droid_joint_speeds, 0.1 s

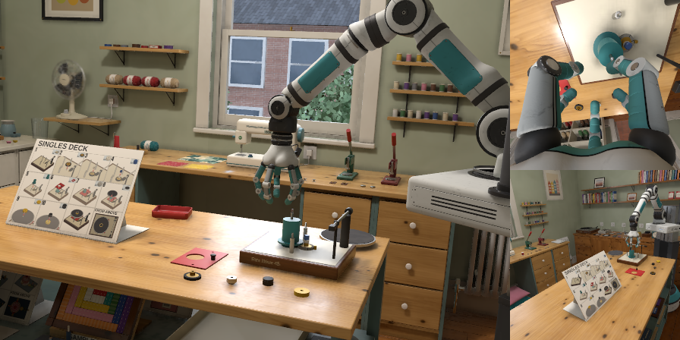R joints -21 37 95 0 47 -123, 595 204 185, 1 0 -100, -80 60 0, 67, tips 0 -41 146, 39 -13 147, 24 34 147, -25 33 146, -39 -13 146. Torso joints 781. Base. Camera -570 1277 538, 75 -63 -17, -64 -77 5

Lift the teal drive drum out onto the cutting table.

[0.18, -0.19, 0.31, 0.04, -0.10, 0.16, 0.58, 0.000, 0.000, 0.000, 0.000, 0.000, 0.000, 0.000, 0.000, 0.000, 0.000, 0.000, 0.000, 0.000, 0.000, 0.000, 0.000, 0.000, 0.000, 0.00]
